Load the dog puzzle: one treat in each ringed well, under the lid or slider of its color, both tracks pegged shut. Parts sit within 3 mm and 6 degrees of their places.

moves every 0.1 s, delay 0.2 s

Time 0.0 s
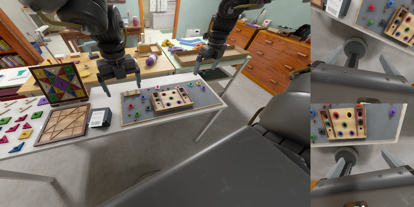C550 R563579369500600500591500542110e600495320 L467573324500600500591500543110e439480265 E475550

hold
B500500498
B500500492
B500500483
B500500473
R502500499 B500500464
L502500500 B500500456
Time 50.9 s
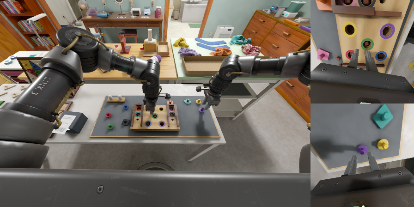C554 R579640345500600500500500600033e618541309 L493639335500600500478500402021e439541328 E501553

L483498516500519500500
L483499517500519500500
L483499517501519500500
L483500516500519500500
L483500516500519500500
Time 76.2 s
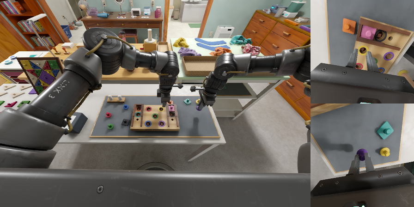C554 R566636341500600501500499600016e614539312 L508635346500600501501501400032e459541325 E501553

R445498477e460496519 L439500505499501500500
R444500477 L439500506
R444500478 L438500506
R444500477 L439501505
R445500477 L439503505e449496492
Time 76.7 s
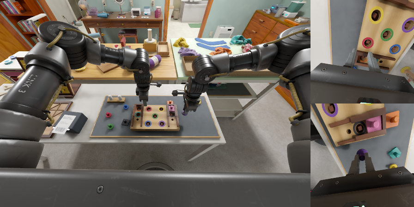C554 R540634330500600500500500600016e596537320 L479635348500600500500500400033e431538328 E501553

R447501478 L443506505e455498491
R452502481 L449508505e462502491
R461503484 L459510504e469504492
R472503488 L472511502
R482503493 L484509501
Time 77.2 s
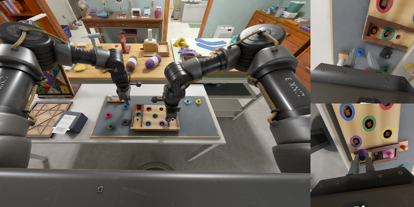C554 R515634320500600500500500600016e572539326 L452637351500600500500500400033e408538324 E501553

R491503496 L493506500
L498503501
hold
R500500500
hold
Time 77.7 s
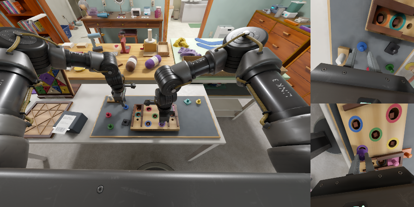C554 R508636317500600500500500600016e563541327 L446641351500600500500500400033e402540322 E501553

hold
R500506500 L501508500
R500512500 L501515501
R500514500 L501520500
R500511501 L500517501
R500508500 L500512500
R500506499 L500506499500500500477
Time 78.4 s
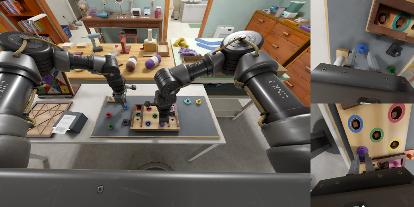C554 R508639317500600500500500600016e562544327 L446645352500600500501500400033e403543323 E501553

R500505499
R500504500 L500501500
hold
hold
hold
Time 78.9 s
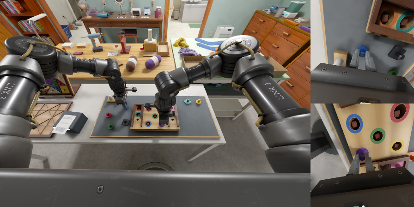C554 R508642317500600500500500600016e562546327 L446649352500600500500500400016e403546324 E501553

L500500500500500500493
hold
hold
R500500500500500500510
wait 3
R500495500 L500497500
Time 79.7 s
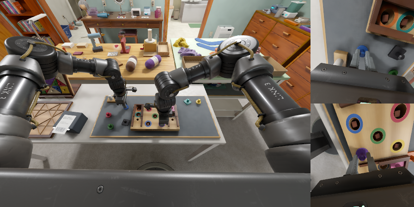C554 R508642317500600500500500600026e562546327 L446649352500600500500500400016e403546324 E501553

R500486500 L500491500
R503480508 L504481497
R509481521e512481498 L511472490
R514487534500500500506 L523470481
R517493542 L534473471e515480502
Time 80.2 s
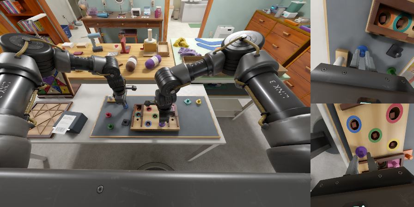C554 R509637319500600500500500600026e563543327 L447644351500600500501500400016e403544323 E501553

R518497545 L543481464500501500500e525486505
R519499546 L546488461e532492507
R518500546 L548495460e536498508
R518501545 L547499460e539502508
R517504544 L545502461e543502506
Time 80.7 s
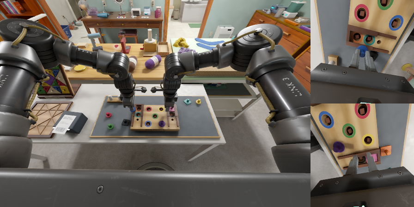C554 R517635339500600500500500600026e570539326 L465634336500600501500501400016e411536325 E501553

R517508542 L540502466e539504505
R513513535 L533503472e534504503
R510514525 L524503479
R504513513 L515504487
R501508506 L508503493
